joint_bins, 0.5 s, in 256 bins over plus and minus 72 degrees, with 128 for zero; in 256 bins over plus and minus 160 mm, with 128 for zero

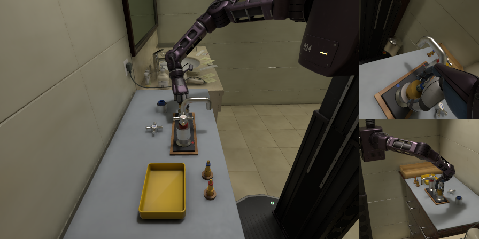R joints 84 54 -126 74 -35 56 68, 438 -275 914, -1 -1 -100, -19 98 0, 46, tips 13 10 104, 20 69 106, 5 69 105, -8 34 55, -18 33 50. Torso joints 783. Base. Camera 504 477 1321, -5 -84 -54, -100 8 -3

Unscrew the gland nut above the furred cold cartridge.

128 143 129 151 113 89 179 145 128 128 128 128 128 128 128 128 128 128 128 128 128 128 128 128 128 128 128
